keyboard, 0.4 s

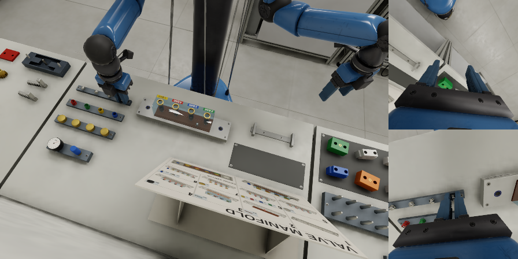R -229 660 441, 0 100 0, 95 0 -30, 12. L 461 568 414, 0 100 0, 95 0 30, 64. Base. Camera 1534, 3 90 44, 100 -3 0

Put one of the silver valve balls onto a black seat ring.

R> d7 r45 s2 x12
